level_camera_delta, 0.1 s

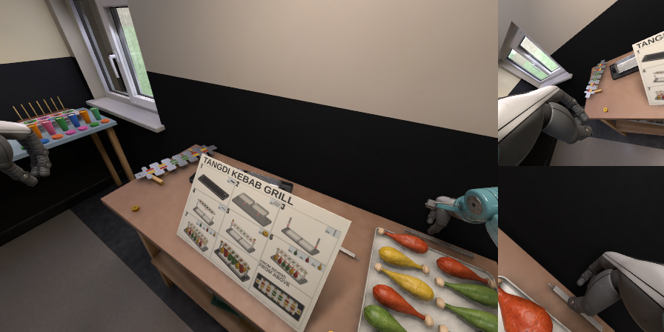R 550 499 377, 0 100 -1, 55 1 83, 15, tips 15 26 124, 15 67 125, 6 43 74. L -411 239 297, 0 100 0, 10 0 -100, 10, tips 15 -35 125, 21 -59 125, 4 -59 125. Base. Head -6 36. Camera 563, 0 59 81, 100 0 0

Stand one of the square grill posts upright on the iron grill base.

R500512500500500500501t500500500i500500500m500500499 L500500500500500500501t500500500i500500500 B500500500
